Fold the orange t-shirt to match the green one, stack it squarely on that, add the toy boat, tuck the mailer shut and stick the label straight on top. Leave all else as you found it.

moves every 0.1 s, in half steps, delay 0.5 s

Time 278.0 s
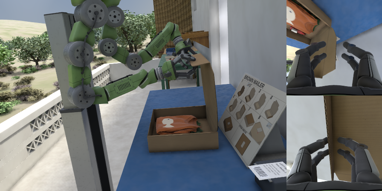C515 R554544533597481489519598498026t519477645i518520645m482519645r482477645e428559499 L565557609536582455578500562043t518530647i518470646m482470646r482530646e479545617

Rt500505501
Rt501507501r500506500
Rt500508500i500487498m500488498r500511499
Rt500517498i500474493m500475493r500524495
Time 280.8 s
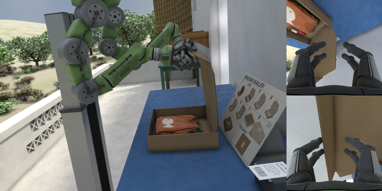C515 R553537533598518489482598502055t518464647i518536646m482536646r482464647e432555501 L565557609536582455578500562043t518530647i518470646m482470646r482530646e479545617

hold
Re503510503
hold
R493496499501500502500t500495500i500505500m500505500r500495500 Lt500505500i500495500m500495500r500505500
R483486497502498505500t500493500i500507500m500507500r500493500 Lt500511500i500489500m500489500r500511500
R471484489503502512500 Lt500512500i500487500m500487500r500513500
R461486480502510519500i500504500m500504500 Lm500491500
R456492474500516524500 Lr500505500
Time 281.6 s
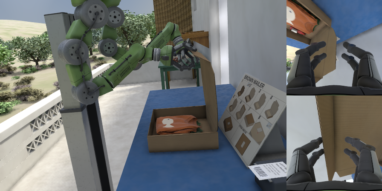C515 R553537533598518489482598502055t518464647i518536646m482536646r482464647e432556501 L565557609536582455578500562043t518530647i518470646m482470646r482530646e479545617

R455496472500520529500
R462500469501518528500
R477508458508514523500
R489514446513514518500
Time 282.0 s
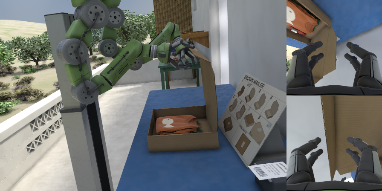C515 R549535531596524488476597504068t518458647i518542646m482542646r482458647e432555500 L565557609536582455578500562065t518541647i518460646m482460646r482540647e479545617

R492514442514514518500
R493514444514512518500
R493514444514512518500
R493512444514512516500
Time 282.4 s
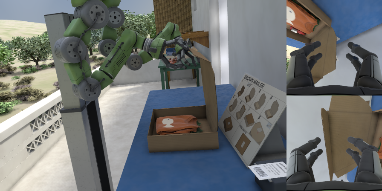C515 R540534525588542478459591509069t518457647i518543646m482543646r482457647e434553501 L565557609536582455578500562070t518543647i518457646m482458646r482543647e479545617

R493514444514512516500
R493514444514512516500
R492514442514512518500
R497518444516510517500 L501502497
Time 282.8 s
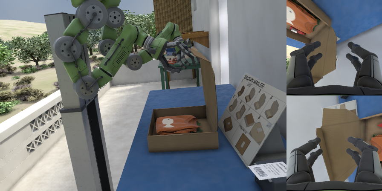C515 R538537513580555475449583522069t518457647i518543646m482543646r482457647e433551505 L565557609536582455578500562070t518543647i518457646m482458646r482543647e479545617

R511524445523508516500 L506504495
R522528442529508516500 L512504492503498501500
R526530440533508516500 L515506489
R526532440533508516500 L515506489501498502500
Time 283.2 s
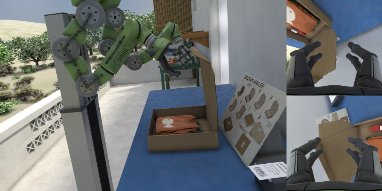C515 R536540501570567476442574535069t518457647i518543646m482543646r482457647e434550510 L565557609536582455578500562070t518543647i518457646m482458646r482543647e479545617

R496502502500500500500 L497500499500500500500
hold
hold
hold
